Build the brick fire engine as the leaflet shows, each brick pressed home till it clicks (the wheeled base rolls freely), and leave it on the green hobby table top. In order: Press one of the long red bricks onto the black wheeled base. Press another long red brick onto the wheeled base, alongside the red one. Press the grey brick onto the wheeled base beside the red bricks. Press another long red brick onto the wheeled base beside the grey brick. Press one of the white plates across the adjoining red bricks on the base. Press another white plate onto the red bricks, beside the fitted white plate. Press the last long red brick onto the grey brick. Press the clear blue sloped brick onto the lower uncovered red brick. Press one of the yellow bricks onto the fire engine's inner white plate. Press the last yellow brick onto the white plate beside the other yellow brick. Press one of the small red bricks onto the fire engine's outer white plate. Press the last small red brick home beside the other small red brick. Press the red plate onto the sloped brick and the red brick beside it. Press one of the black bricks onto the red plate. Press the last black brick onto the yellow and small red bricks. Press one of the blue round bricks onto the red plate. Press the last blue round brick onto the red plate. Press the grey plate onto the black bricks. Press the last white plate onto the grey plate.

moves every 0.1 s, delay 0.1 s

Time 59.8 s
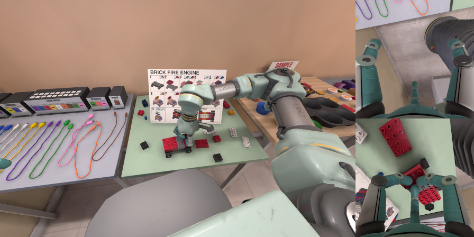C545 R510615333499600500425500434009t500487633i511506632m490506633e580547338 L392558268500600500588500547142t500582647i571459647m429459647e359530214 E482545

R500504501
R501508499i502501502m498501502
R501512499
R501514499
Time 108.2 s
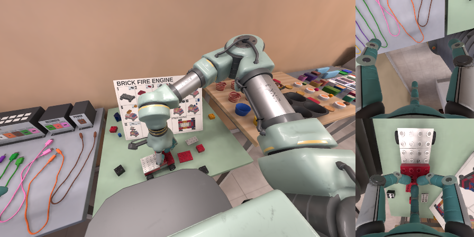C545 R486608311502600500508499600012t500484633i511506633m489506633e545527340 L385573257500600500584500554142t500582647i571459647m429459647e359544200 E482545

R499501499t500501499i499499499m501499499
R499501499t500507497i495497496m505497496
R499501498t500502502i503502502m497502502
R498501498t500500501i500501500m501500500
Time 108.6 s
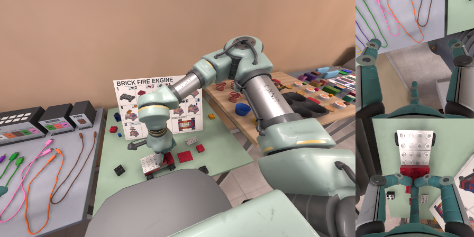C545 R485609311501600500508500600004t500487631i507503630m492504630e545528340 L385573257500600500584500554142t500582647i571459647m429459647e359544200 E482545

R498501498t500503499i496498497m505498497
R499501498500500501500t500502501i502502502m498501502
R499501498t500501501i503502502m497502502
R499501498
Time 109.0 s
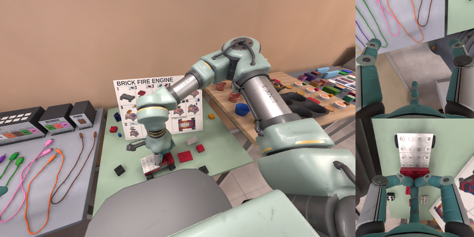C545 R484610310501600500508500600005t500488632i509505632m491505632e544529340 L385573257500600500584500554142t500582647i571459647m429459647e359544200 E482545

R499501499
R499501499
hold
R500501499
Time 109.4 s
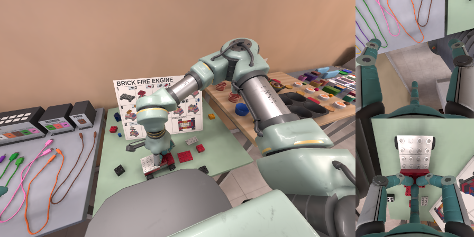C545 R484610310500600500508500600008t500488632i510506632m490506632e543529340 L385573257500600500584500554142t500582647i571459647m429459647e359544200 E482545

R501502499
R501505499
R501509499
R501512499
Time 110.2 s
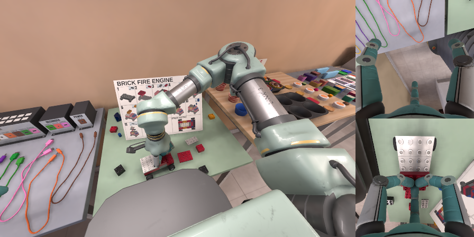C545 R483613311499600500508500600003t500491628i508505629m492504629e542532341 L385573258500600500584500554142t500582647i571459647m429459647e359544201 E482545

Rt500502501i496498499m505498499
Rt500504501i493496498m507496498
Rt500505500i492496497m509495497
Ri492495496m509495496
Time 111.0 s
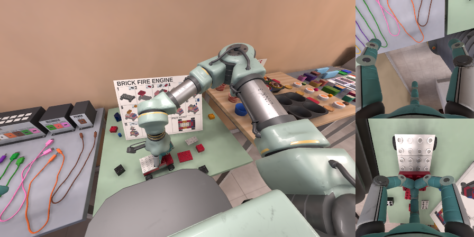C545 R483614311499600500508500600000t500492627i506503627m493503627e543532341 L385573258500600500584500554142t500582647i571459647m429459647e359544201 E482545

R503499499t500502501m506497498
R502496499i496498499m505498499
R502491499t500498502i500501501m500501501
R503485497t500490503i509506503m491506503
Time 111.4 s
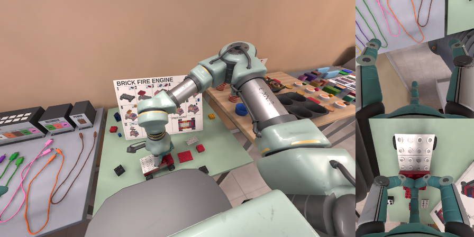C545 R484612310500600499508501600000t500491630i506503629m493503630e543531340 L385573257500600500584500554142t500582647i571459647m429459647e359544200 E482545

R506481495t500480503i519511504m482511503
R512477489t500481502m482510502
R520470483i512507501m488507501
R525469478500500501500
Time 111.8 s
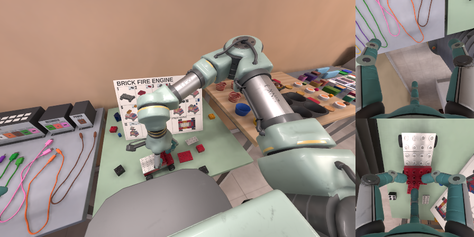C545 R487605307500600500508500600040t500471633i524514633m476514632e546526339 L385573257500600500584500554142t500582647i571459647m429459647e359544200 E482545

R528474475t500499500
R526484477
R520492482
R512497490500500500500
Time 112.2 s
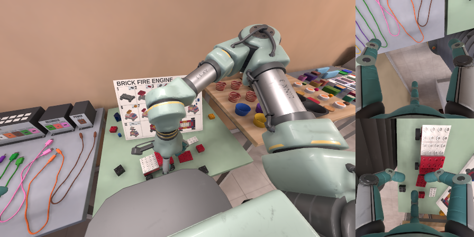C545 R495599300499600500508500600044t500470633i526515632m474515633e551521338 L385573258500600500584500554142t500582647i571459647m429459647e359544200 E482545

R506499494
hold
hold
hold
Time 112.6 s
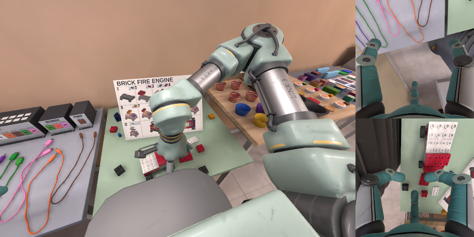C545 R496599298499600500508500600044t500470633i526515632m474515633e552521338 L385573257500600500584500554142t500582647i571459647m429459647e359544200 E482545

B500500501
B498504507
B495511519
B491520534
B487528548
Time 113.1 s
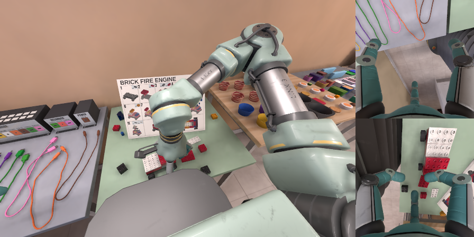C545 R495599298499600499507501600044t500470633i526515632m474515633e550521337 L384572257499600499584501554142t500582647i571459647m429459647e357544199 E482545

B483535560
B480539570
B477543577
B476545580
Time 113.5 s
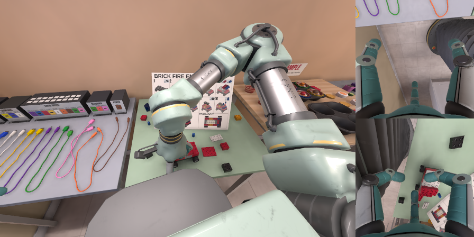C545 R496599298499600500507500600044t500470633i526515632m474515633e552521337 L385573257500600500584500554142t500582647i571459647m429459647e359544199 E482545

B476546581
B477544579
B478541575
R503499500 B480537567
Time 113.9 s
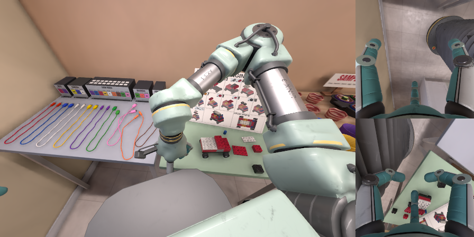C545 R496599298499600500507500600044t500470633i526515632m474515633e553521338 L385573257500600500584500554142t500582647i571459647m429459647e360544200 E482545

B484532557
B488525545
B492517531
B496509516
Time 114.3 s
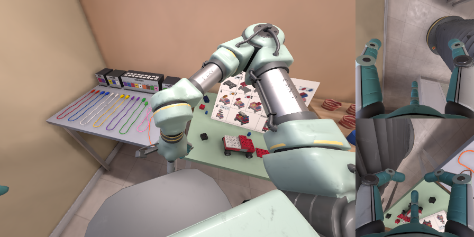C545 R497598299499600500507500600044t500470633i526515632m474515633e554521339 L385573258500600500584500554142t500582647i571459647m429459647e360544201 E482545

B501503509
B507501514
B513502528
B519505542
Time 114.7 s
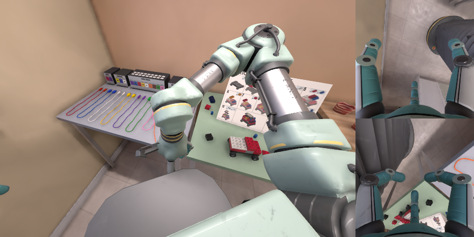C545 R496599299499600500507500600044t500470633i526515632m474515633e551521338 L385572258499600500584501554142t500582647i571459647m429459647e357544201 E482545

B524506555
B528508566
B531508574
B534509579
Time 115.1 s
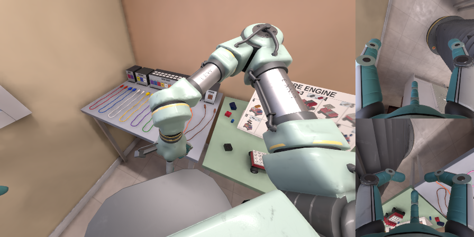C545 R496599299499600500508500600044t500470633i526515632m474515633e551521338 L385573258500600500584500554142t500582647i571459647m429459647e359544200 E482545

B535509581
B535510581
B533509578
B531508573
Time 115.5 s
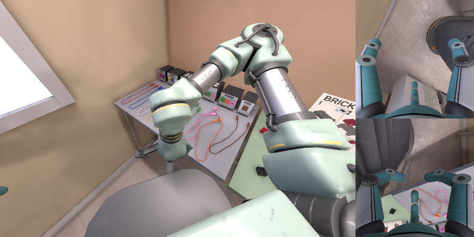C545 R496599298499600500508500600044t500470633i526515632m474515633e551521337 L385573257500600500584500554142t500582647i571459647m429459647e359544199 E482545

B528507565
B524506554
B518505542
B512503528
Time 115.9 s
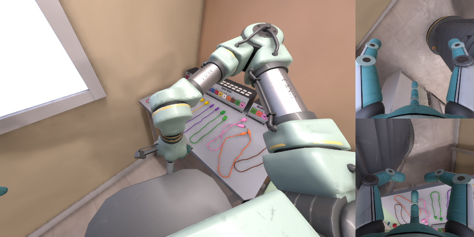C545 R496599298499600500507500600044t500470633i526515632m474515633e552521337 L385573257500600500584500554142t500582647i571459647m429459647e359544199 E482545

B506501514
hold
hold
hold
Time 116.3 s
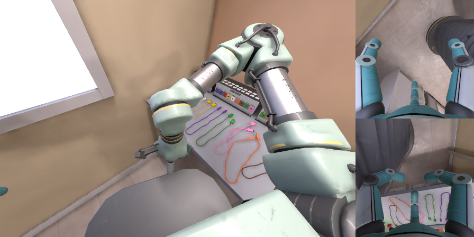C545 R496598298499600500507500600044t500470633i526515632m474515633e552521338 L385573257500600500584500554142t500582647i571459647m429459647e359544200 E482545

hold
hold
hold
hold
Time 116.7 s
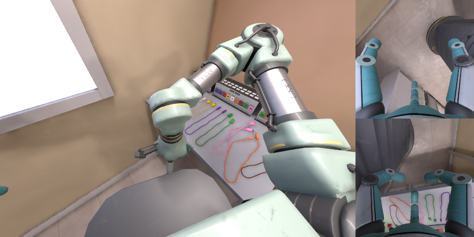C545 R496599298499600500507500600044t500470633i526515632m474515633e552521338 L385573258500600500584500554142t500582647i571459647m429459647e359544200 E482545

hold
E495500
E476500
E446500
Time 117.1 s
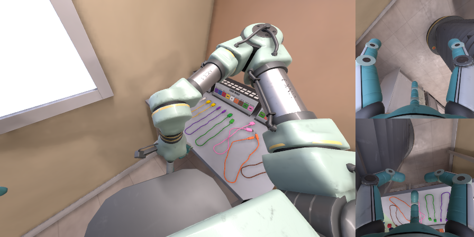C545 R495599298499600500506500600044t500470633i526515632m474515633e550521339 L384573255500600500583500556142t500582647i571459647m429459647e359544197 E481545

E411500
E379500
E358500
E349500
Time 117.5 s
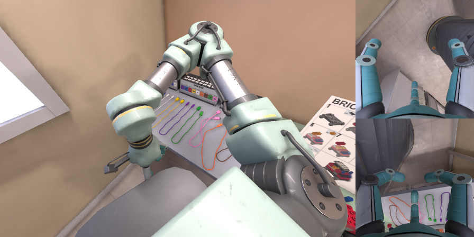C545 R468599290499600499465500594044t500470633i526515632m474515633e502521349 L384573206500600500553500585142t500582647i571459647m429459647e385544143 E457545

E354500
E373500
E405500
E442501
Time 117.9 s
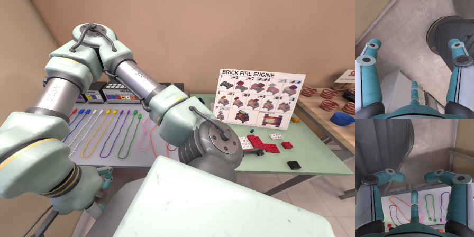C545 R442599265500600499421500561044t500470633i526515632m474515633e440521333 L414573149500600500501500600142t500582647i571459647m429459647e448544096 E426545

hold
hold
hold
hold
